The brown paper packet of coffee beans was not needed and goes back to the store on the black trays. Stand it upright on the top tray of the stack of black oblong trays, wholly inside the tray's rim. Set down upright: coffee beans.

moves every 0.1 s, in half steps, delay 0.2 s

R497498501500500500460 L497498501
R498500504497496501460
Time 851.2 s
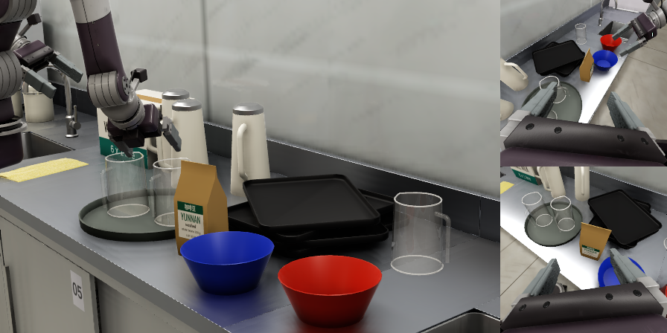C514 R450596668523566571597487481094e420492633 L396573727578557475459518411094e319482719

R500500509495488502470
R502502517492478502500
R505504525486468504500
R504506530481460506500
R505506532476458503500 L497500501
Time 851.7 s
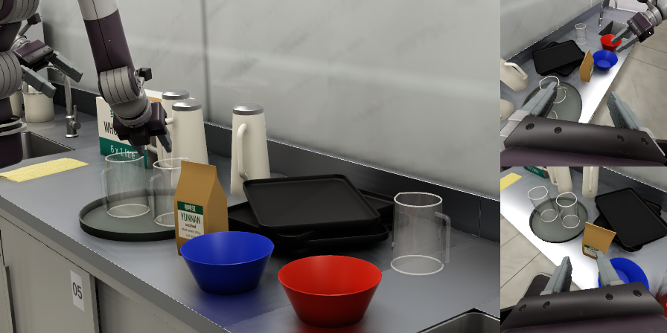C514 R451597672510571569599489497046e422492637 L396572727578557475459518411094e319482719

R509504534472458501500
R510504533470460500500
R511504531470462497500
R512504532467464494500
R513504530465466493500
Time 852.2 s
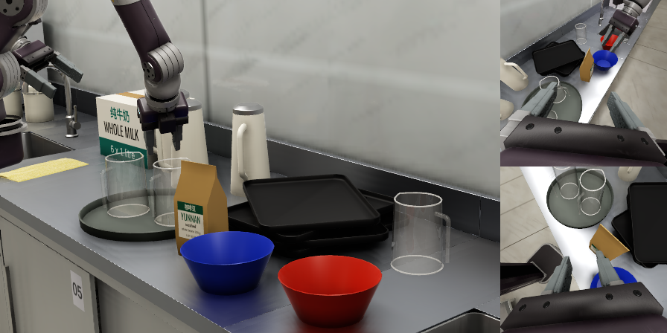C514 R454599680486587548593495537046e425491651 L396573727578557475459518411094e319482719

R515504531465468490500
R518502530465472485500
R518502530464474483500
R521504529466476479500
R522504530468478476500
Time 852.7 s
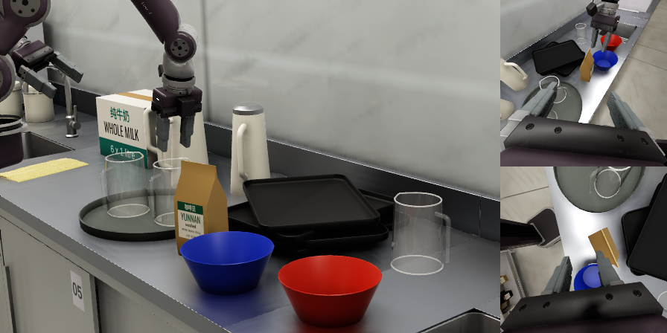C514 R459601688487598512578502563046e424492667 L397573727578557475459518411094e319482719

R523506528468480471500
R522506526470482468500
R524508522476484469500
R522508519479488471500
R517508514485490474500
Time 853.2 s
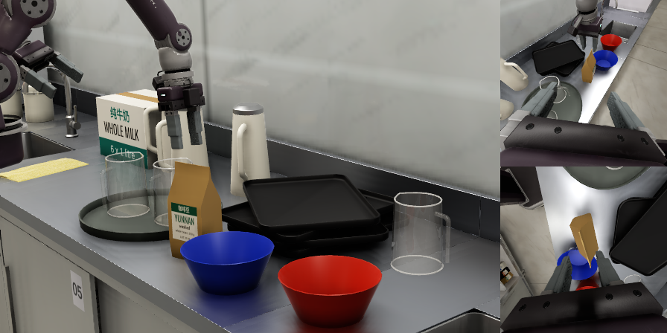C514 R466603696513598484566503575046e421494680 L396573727578557475459518411094e319482718

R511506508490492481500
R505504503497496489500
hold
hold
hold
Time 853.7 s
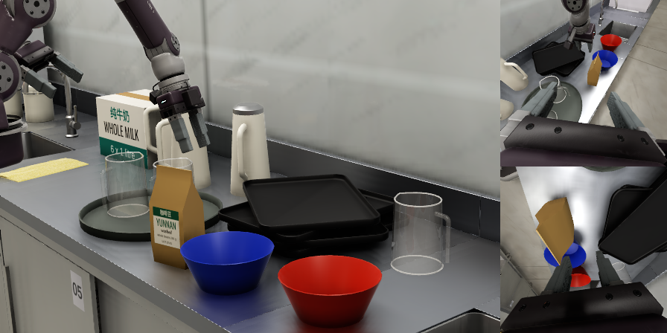C514 R469605699528593478561500579046e419497685 L396573727578557475459518411094e319482718

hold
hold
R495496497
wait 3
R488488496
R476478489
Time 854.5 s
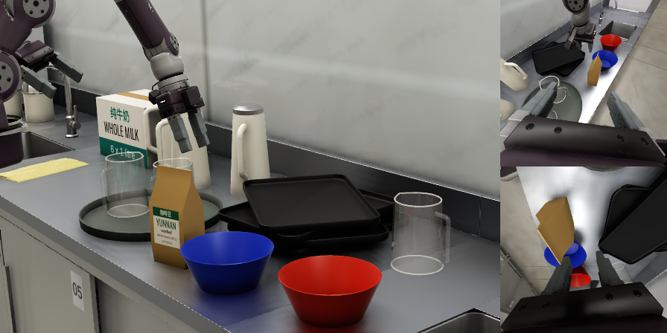C514 R469605698528593478561500579046e419496685 L396573727578557475459518411094e319482718

R455484478498498499500
R438498467
R443522462500498500500
R458542464
R481550472
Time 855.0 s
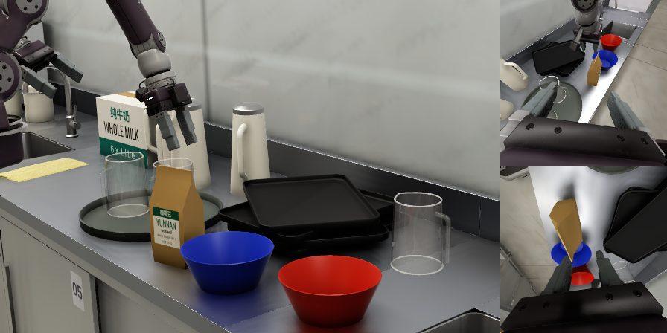C514 R459603693529593478560500580046e413492682 L396573727578557475459518411094e319482718

R499548481
R507536488
R504522493
R500510496
hold
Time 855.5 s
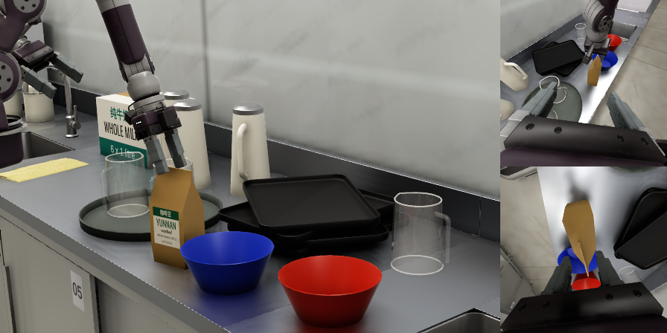C514 R457615687529593478560500580046e419498683 L397573728578557475459518411094e319482719

hold
hold
hold
hold
hold
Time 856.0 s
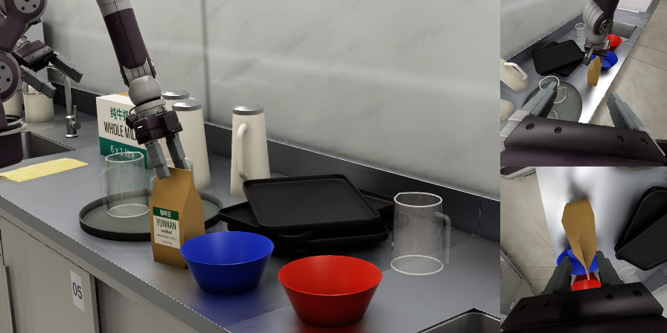C514 R457616687529593478560500580046e419499683 L396573727578557475459518411094e319482719

R498496499
hold
R498498499
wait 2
R496498498500500500460
hold
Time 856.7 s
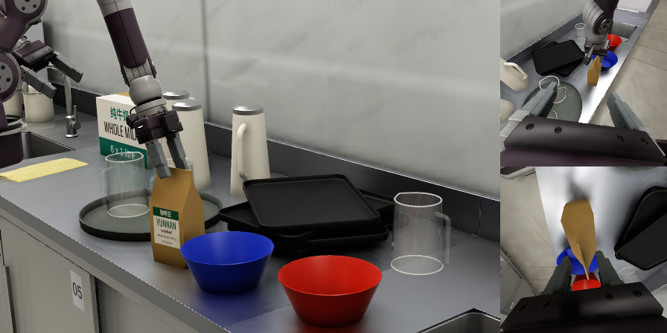C514 R458616687529593478560500580046e419499683 L396573727578557475459518411094e319482719

hold
hold
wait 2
R498498499500500500497
hold
hold
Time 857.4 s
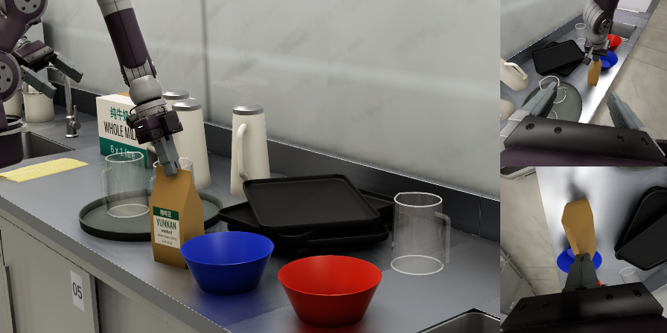C514 R457616687529593478560500580004e419499683 L396573727578557475459518411094e319482718

R498498499501500498505
hold
hold
R497498501
hold
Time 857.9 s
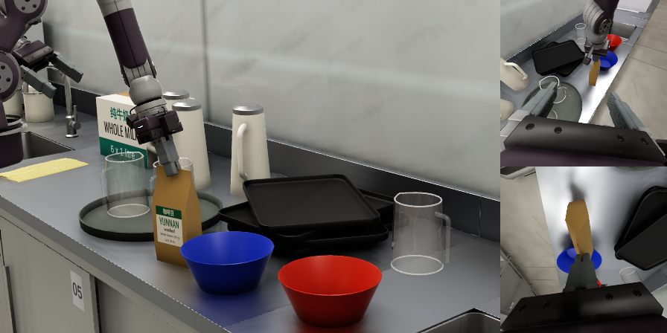C514 R457616687529593478560500580002e419499683 L396573727578557475459518411094e319482719

hold
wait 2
R498484499
R498466499
R498442499
R498422499
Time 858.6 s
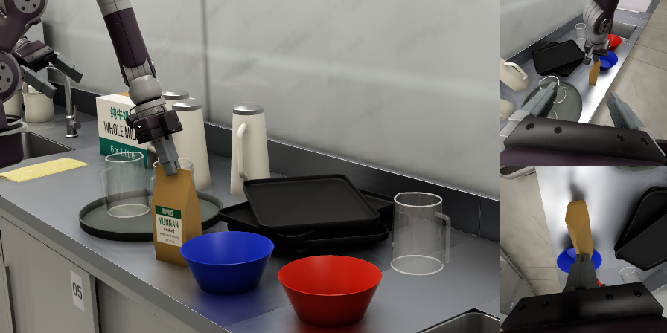C514 R458614687529593478560500580002e417496682 L397573727578557475459518411094e319482718

R502404501500498500500
R510398503498496499500
R541422513499484497500
R574454524501472498500
R589480528501468498500
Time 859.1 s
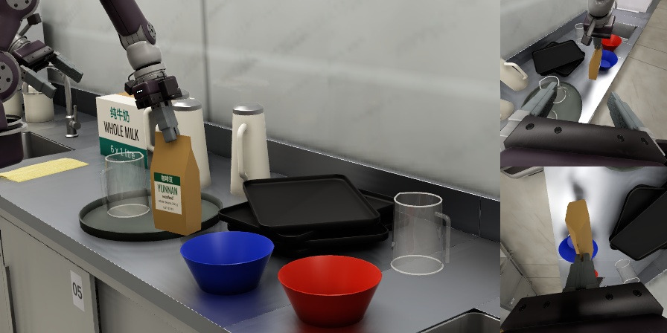C514 R459592688529593479558501582002e408485674 L396573727578557475459518411094e319482719

R593490530499466497500
R593494530499464497500
R590494531501464498500
R589494530502464496500
R589496530500464496500
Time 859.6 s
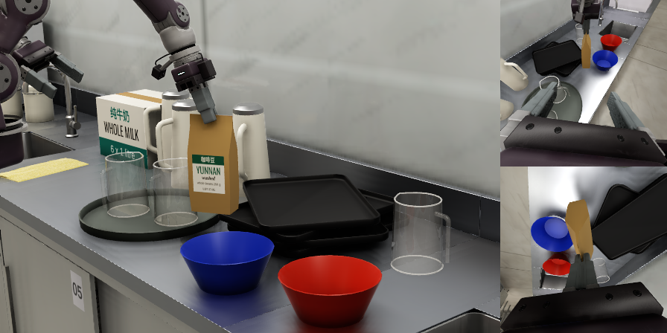C514 R484589696533594489530501595002e420492676 L397573727578557475459518411094e319482718

R589498530499464497500
R589500530501464498500
R589500530501464498500
R585500528500466496500
R573506526500472496500
